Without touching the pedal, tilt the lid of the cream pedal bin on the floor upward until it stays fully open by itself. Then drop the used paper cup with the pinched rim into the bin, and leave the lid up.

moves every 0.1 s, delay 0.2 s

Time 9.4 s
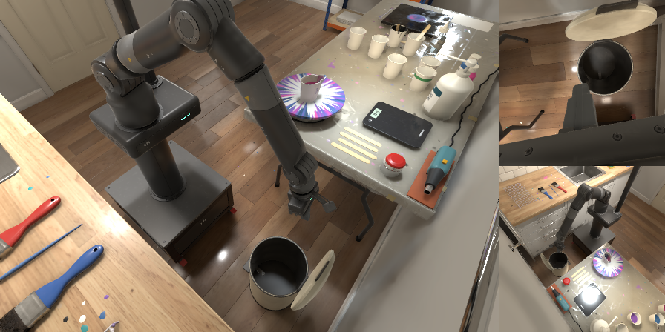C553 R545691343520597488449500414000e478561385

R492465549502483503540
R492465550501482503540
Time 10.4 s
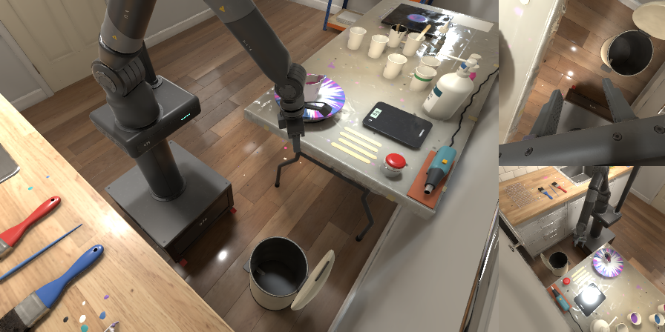C553 R537656392517598501508500400062e456531406

R499469551500487500534
R500471552501488501500
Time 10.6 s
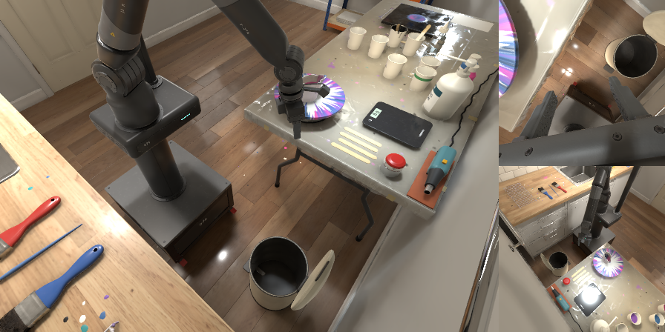C553 R536649402518598503519499402080e451527410

R502472553501490501500
R506474553500492500500
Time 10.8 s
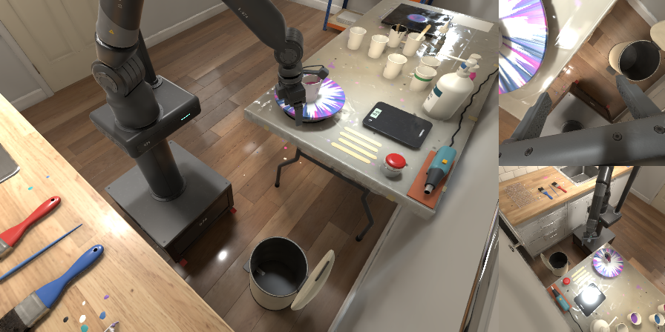C553 R536643413517598504527499404098e448524414

R511477555500495500500
R515482554500497500500
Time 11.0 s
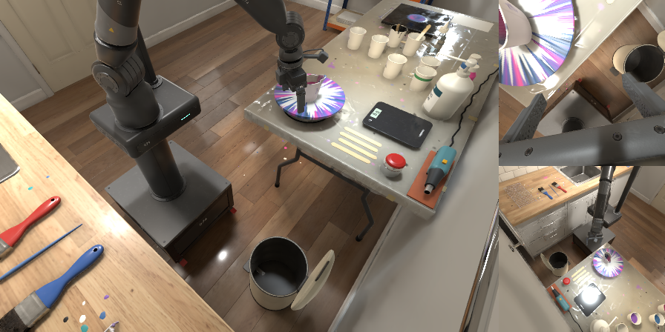C553 R537637426516598506535500406110e444522419

R521488553e515506520
R527494550
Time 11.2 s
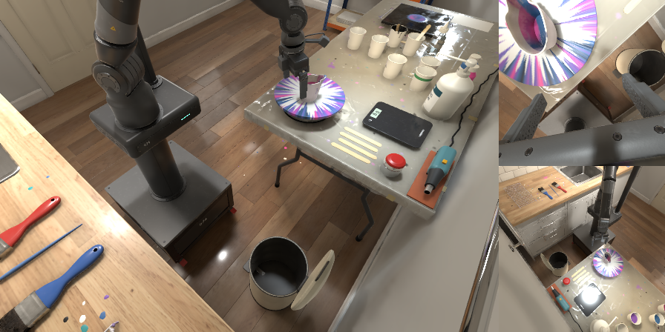C553 R538633434516599506537500407110e444522421

R531502543
R531508534
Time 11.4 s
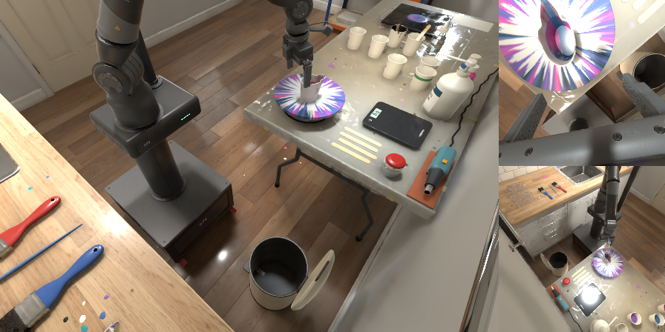C553 R543631445516599506538500407110e447523425

R526509523
R518507514
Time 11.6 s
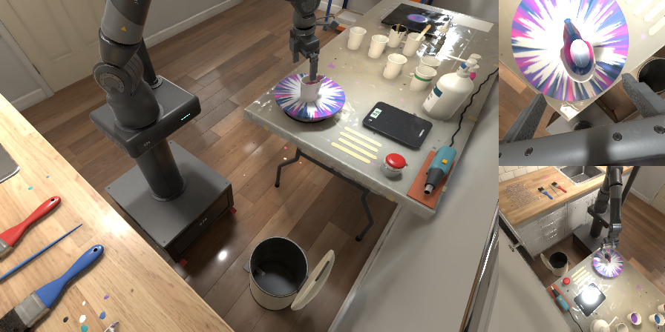C553 R549632453516599506537500407110e452526428

R509504506
hold
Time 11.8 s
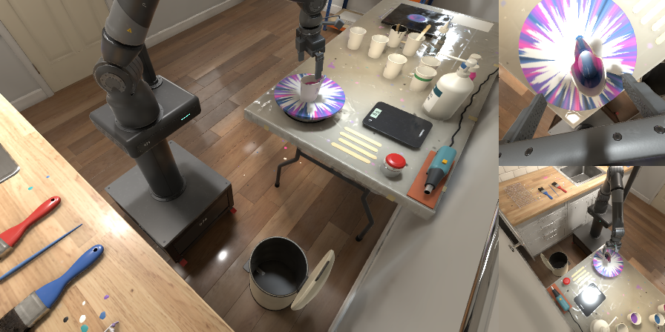C553 R554634457516599506537500407110e458529430

hold
hold
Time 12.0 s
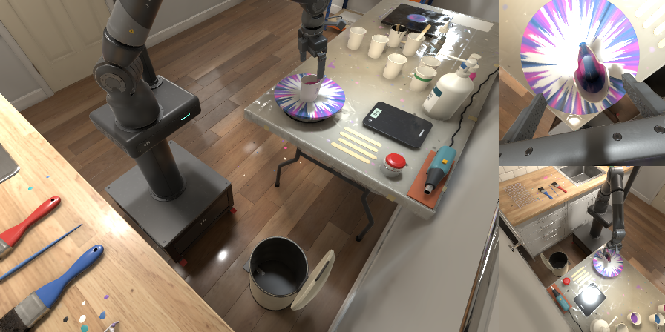C553 R556635459516599506538500407110e460531431

hold
R502506496
R503513492500499500474
R504523490500498500500
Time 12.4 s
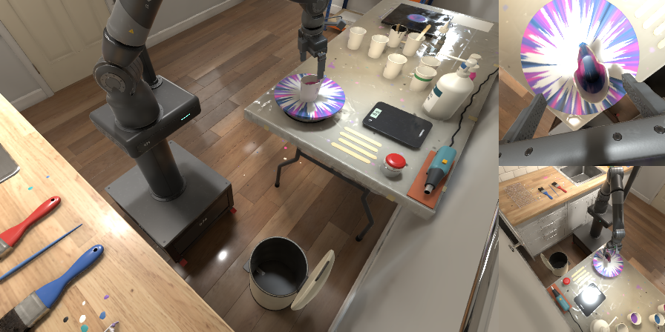C553 R556635458516598506538500407110e460531431

R505529493500497500500
R506533497
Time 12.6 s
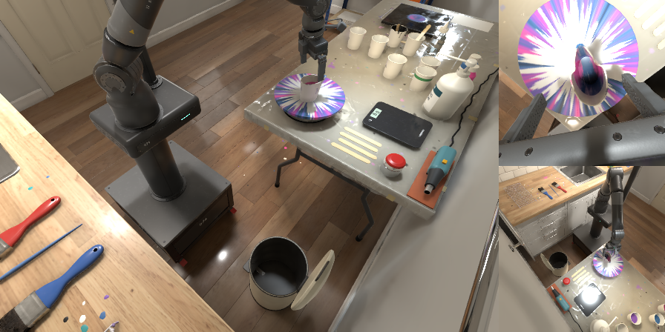C553 R556637457516598506538500407110e461532431

R505531500500498500500
R504527501
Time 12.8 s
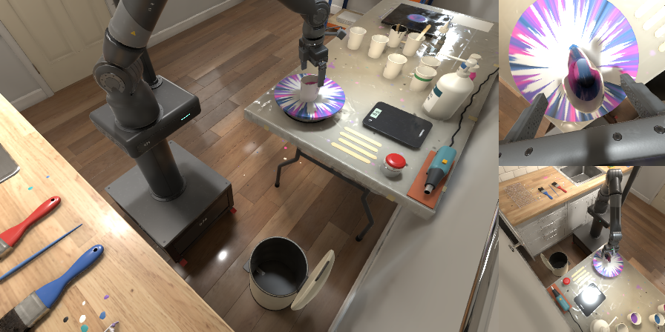C553 R557643455516599507540500408101e464534430

R503523502
R503518502
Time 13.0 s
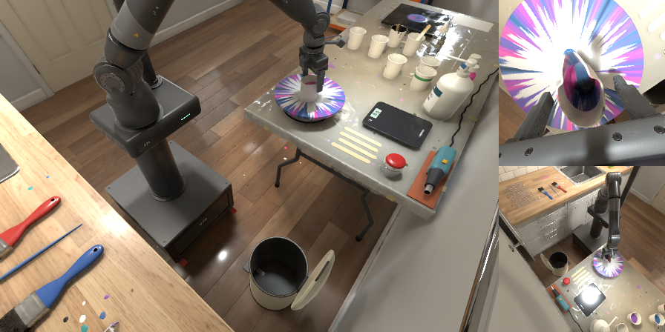C553 R558649455516599507541500409083e468537430

R502514501
R501507500
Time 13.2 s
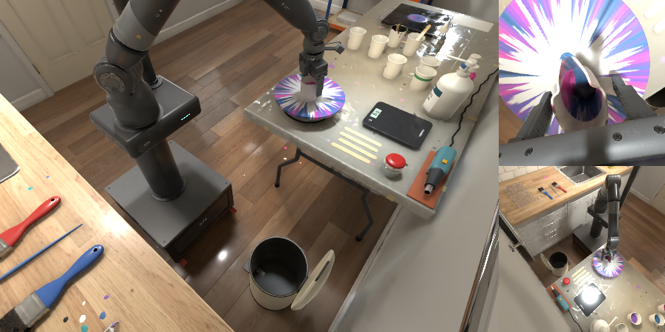C553 R559654456516599507541500409084e470539430

hold
hold
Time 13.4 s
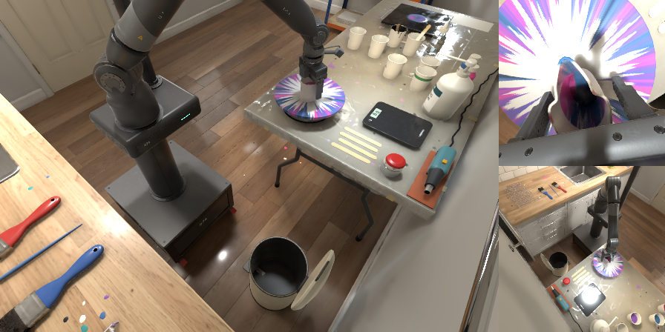C553 R560657456516599507541500409084e472541430

R500500500500500500467
hold
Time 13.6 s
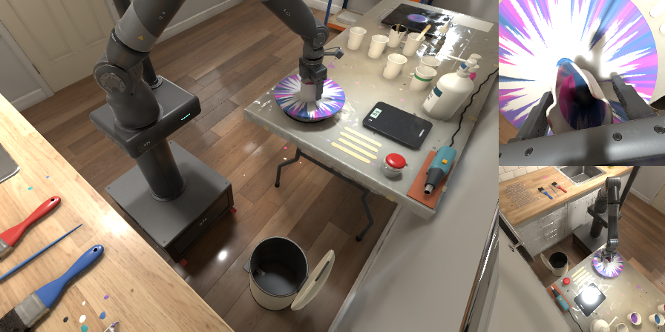C553 R560658456516599507541500409084e472541430

hold
hold
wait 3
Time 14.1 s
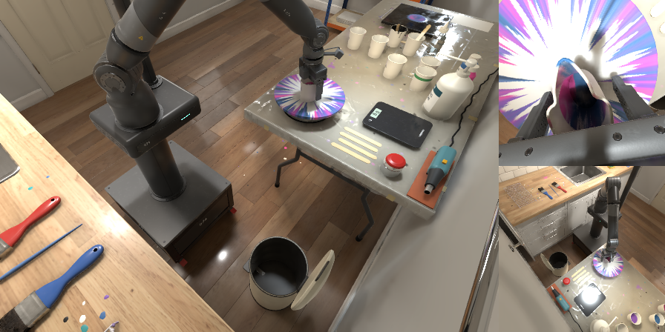C553 R560658456516599507541500409079e472541430

hold
hold
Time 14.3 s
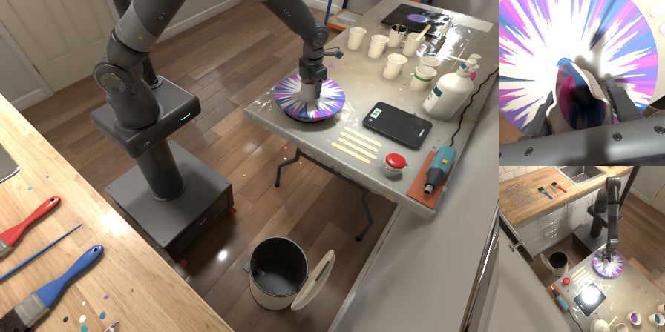C553 R560658456516599507541500409061e472541430

hold
hold
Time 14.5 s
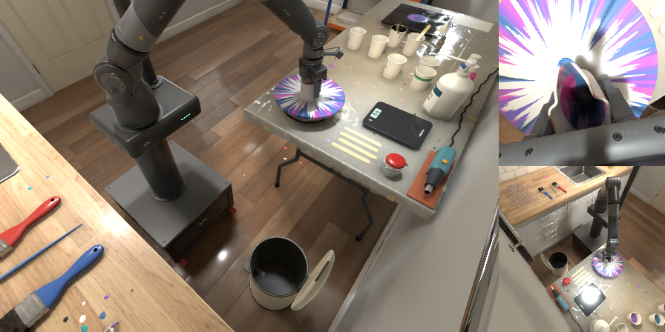C553 R560658456516599507541500409056e472541430

hold
R500490500
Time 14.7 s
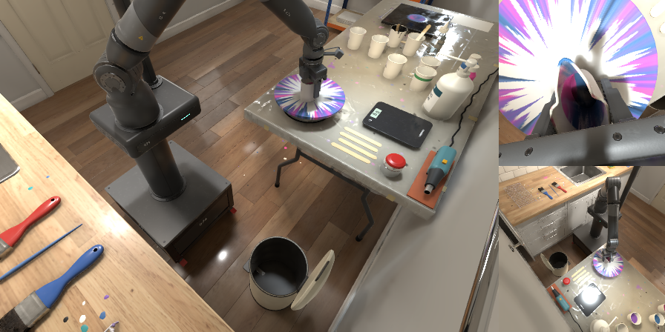C553 R560658456516599507541500409054e472541430

R500480498
R497466493
R493462484
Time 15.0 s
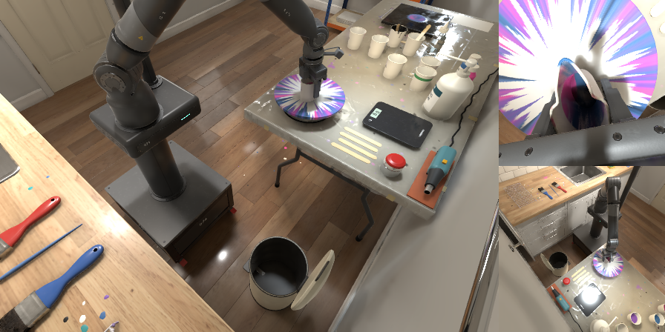C553 R560657456515599507541500409053e472541430

R486468469500501500500
R481481455500503500500
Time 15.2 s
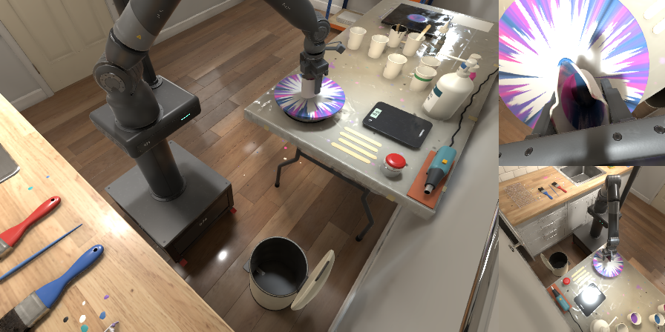C553 R559651455516599507541500409054e469538429

R477491446500505500500
R476495445500507500500
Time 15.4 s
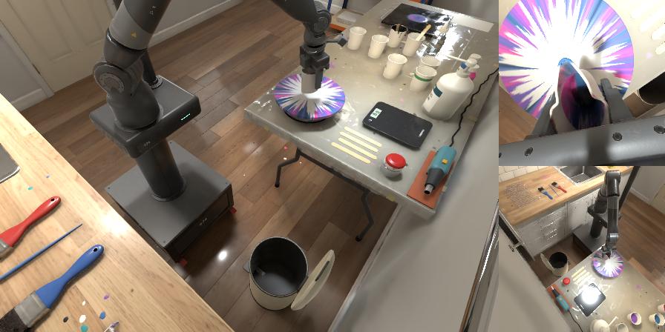C553 R557644450516598507541500409054e464534427

R477501444500508500500
R478507445500510500500
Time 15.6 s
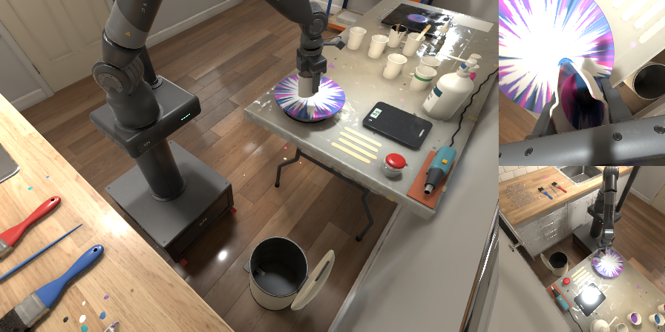C553 R552642439516598506538500408054e459530422

R481517446500511501500
R483523449500513501500
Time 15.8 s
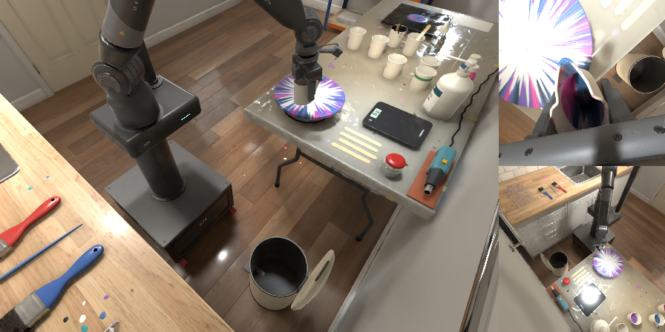C553 R548641428517598506533500406054e455528419

R486531450500514500500
R487534452500515500500
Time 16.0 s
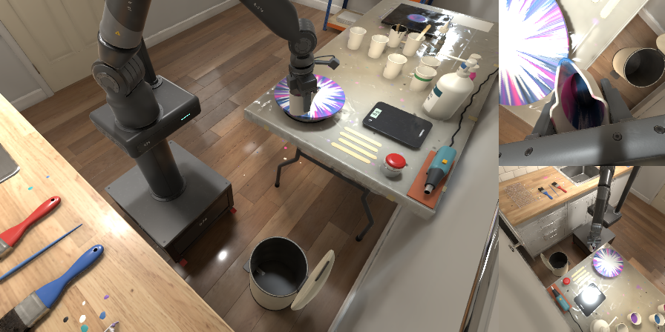C553 R544644417517598504525500403054e453527415

R489538454500516500500
R491539457500516500500
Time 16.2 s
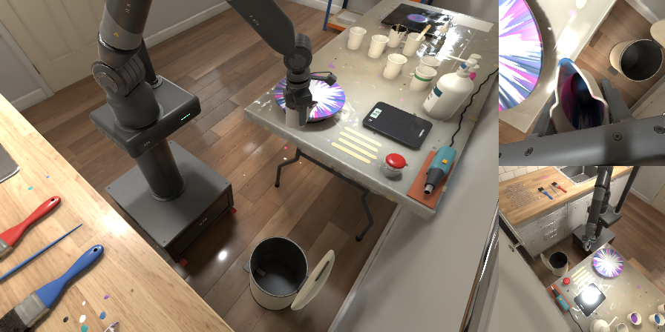C553 R541650407517598503516500401054e454528412

R492542458500516500500
R492544459499517500500
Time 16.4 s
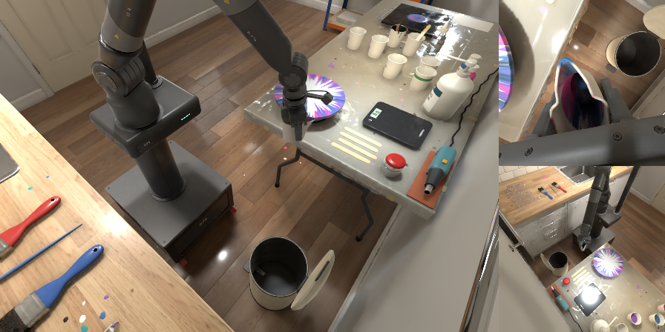C553 R539658397517598501505500400054e457531408

R493545460499517500500
R494545462500517500500
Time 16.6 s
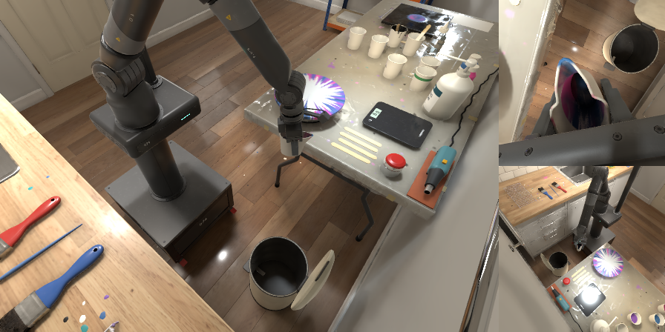C553 R537666389517599500494501400054e461535405

R495546462500516500500
R495547463500515500500
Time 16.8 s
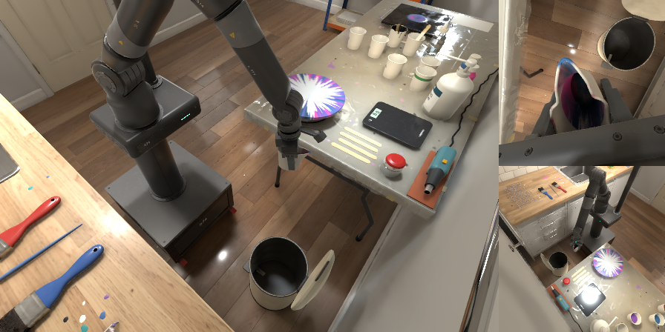C553 R536678379517599496479500402054e468543399

R495548464499515500500
R495548464499514500500
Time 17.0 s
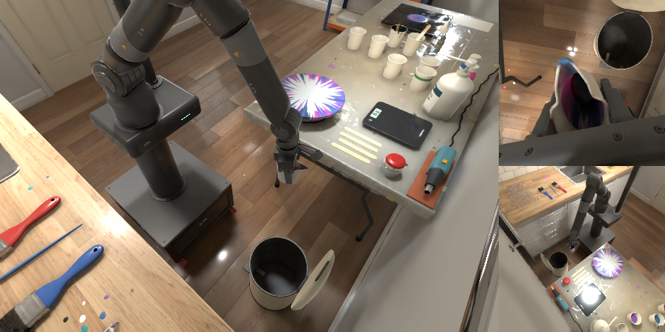C553 R535685373516599495471500404054e470546397

R496548465499513499500
R496548464500512499500
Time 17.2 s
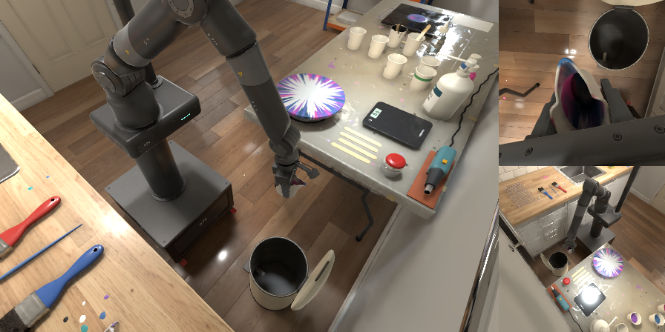C553 R534694365515599494461500408054e475553393

R496548465500510500500
R495548465500509500500
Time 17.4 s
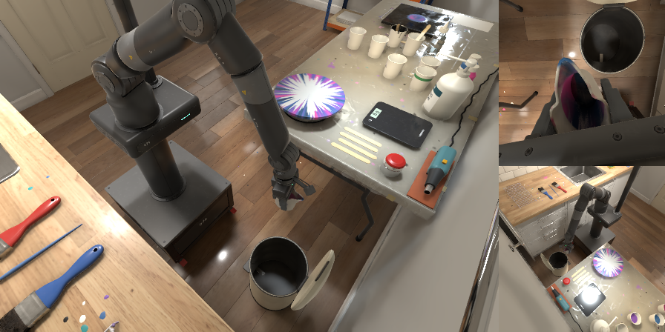C553 R533704358515599492453500412054e479561389

R495548466500507500500
R496549467500505499500
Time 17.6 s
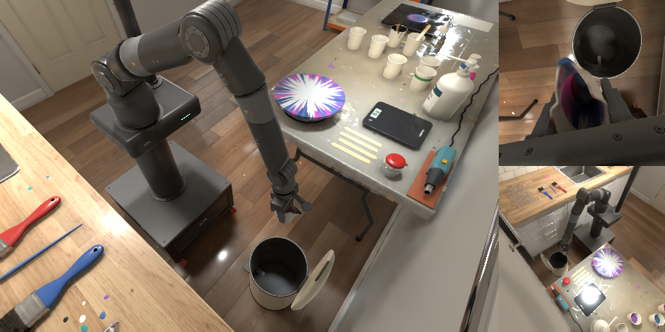C553 R532717349514599491445500416054e483574381

R497551470
R497553474
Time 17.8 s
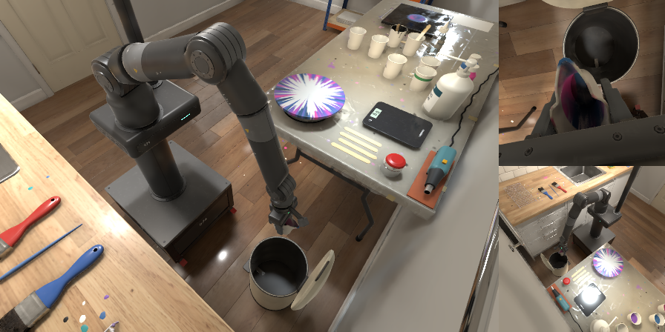C553 R531724344514599490442500419054e483578378

R498555478499500500500
R498556482
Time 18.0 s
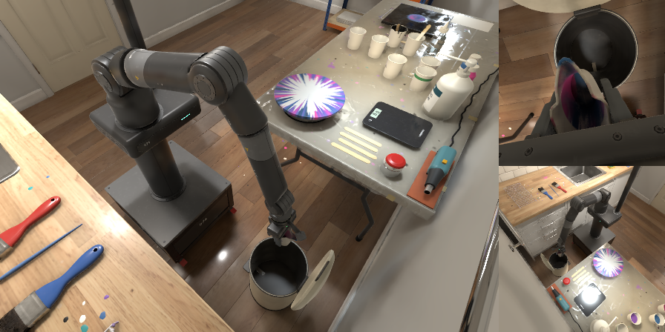C553 R531734338514599490440500420054e484588372

R499558488
R499557491500500499500
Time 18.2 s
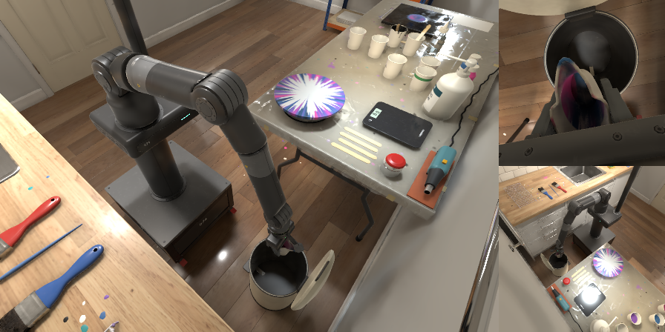C553 R530745333514599490440500420054e484599368

R500554496
R500548499
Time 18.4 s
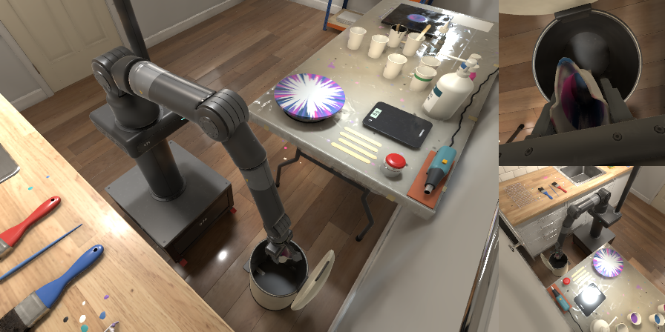C553 R530757330513599490440500420054e484611366

R501536501
R501524501
